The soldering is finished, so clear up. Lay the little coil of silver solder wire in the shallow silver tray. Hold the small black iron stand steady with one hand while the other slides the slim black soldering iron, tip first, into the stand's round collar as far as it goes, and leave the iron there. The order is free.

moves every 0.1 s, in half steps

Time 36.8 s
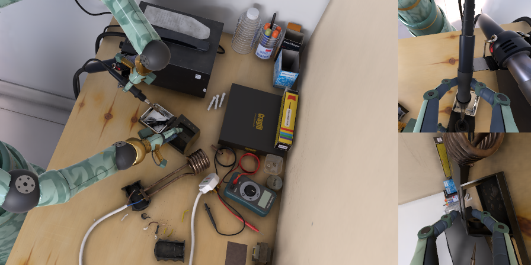C561 R519762392577529557466594498016t500486596i500513597e439725333 L487745415465593515542500591010t500511595i500490596e457685449

Rt500505500i500494500
Rt500505500i500494500 L498498500
Rt500505500i500494500 L502498500
R498494498t500505500i500494500 L504498498500500498500
R502494498500504500500t500505500i500494500 L506500498498500496500
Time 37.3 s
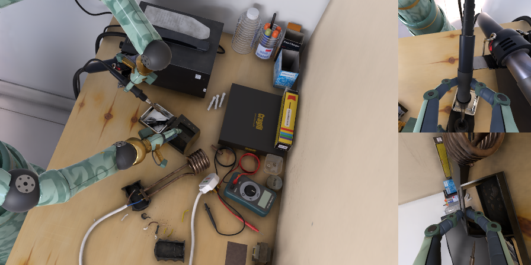C561 R520762392577529557466594498002t500493596i500506597e438725333 L488745415466593515542500591010t500511595i500490596e458685449

R508496498500508500500i500498499 L508500498498500496500
R514496496500510500500t500511493i500481488 L510500498498500496500
R516496494500510500500t500520485i500468472 L508500498
R512496496500508500500t500526476i500464459 L504500498500500498500
R506496496500506500500t500524479i500465460 L502500498500502498500
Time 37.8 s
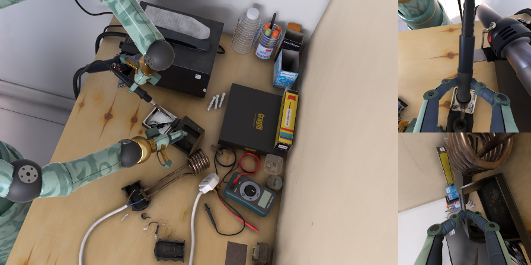C561 R524762391581529551466594500000t500497595i500504597e439725339 L490745414469594514542500591010t500511595i500490596e458686448

Ri500465460
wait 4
L498498498
hold
hold
hold
L496500488498494496500
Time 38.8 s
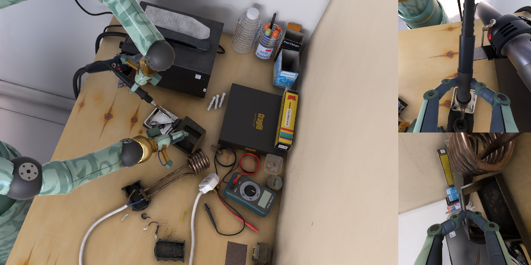C561 R525762391581530550466594501000t500498594i500504597e439725340 L491746414469594514542500591010t500511595i500490596e458686448

L495502480498490494500
L506506486498496496500
L518508495500506500500
L526510499500512500500
L526510497500514500500
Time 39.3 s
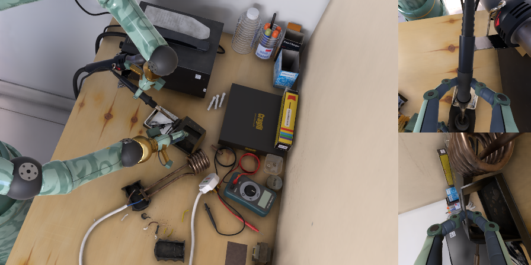C561 R525762391581530550466594501000t500498594i500504597e439725340 L494748412471595513543501590010t500511595i500490596e460688445

L524508495500512498500
L522508495500510498500
L516508498498508496500e507506478
L508508498498506496500
L502504498498502496500
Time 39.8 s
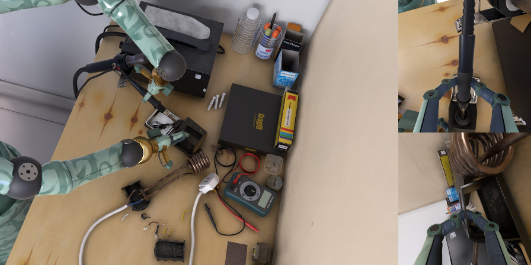C561 R525762390582530549466594501000t500498595i500504597e439725340 L500751411474596514551501586010t500511595i500490596e461690440

Rt500523481i500465459 L500502498
hold
hold
hold
hold
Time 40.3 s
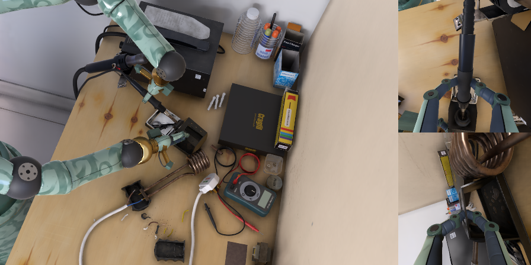C561 R525762390582529549466594501000t500497595i500503597e439725340 L500751412475596514551501586010t500511595i500490596e461690440

hold
hold
hold
hold
hold
L494496500
